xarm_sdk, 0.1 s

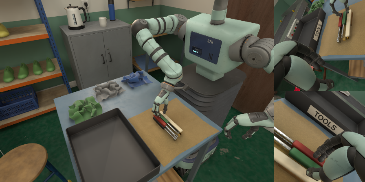R 454 99 45, 0 22 -97, 100 1 0, 21, tips 12 23 105, 18 56 105, 4 58 105. L 397 391 164, 1 -1 -100, -70 71 -1, 31, tips 13 -18 104, 17 -61 106, 4 -61 106. Base. Camera 829 481 576, -42 -68 -60, -85 53 -1
right.set_servo_cartesian([454.1, 99.0, 44.5, 179.9, -12.9, 90.6])
right.set_gripper_position(226)
right.move_thumb(12.3, 22.6, 104.6)
right.move_index(17.6, 55.7, 105.0)
right.move_middle(3.5, 57.7, 104.9)
left.set_servo_cartesian([397.1, 391.2, 164.3, -179.6, 0.0, -135.5])
left.set_gripper_position(325)
left.move_thumb(12.7, -17.6, 104.4)
left.move_index(17.3, -60.9, 105.6)
left.move_middle(3.5, -61.1, 105.8)
base.move(0.0, 0.0, 0.0)

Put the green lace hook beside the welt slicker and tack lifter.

right.set_servo_cartesian([454.1, 98.9, 49.0, 180.0, -12.9, 90.6])
right.set_gripper_position(240)
right.move_thumb(12.5, 22.7, 104.7)
right.move_index(17.6, 56.5, 105.0)
right.move_middle(3.5, 59.8, 105.6)
left.set_servo_cartesian([397.3, 391.1, 164.3, -179.6, 0.0, -135.5])
left.move_thumb(12.6, -17.6, 104.4)
left.move_index(17.4, -61.0, 104.9)
base.move(-0.2, 0.0, 0.0)
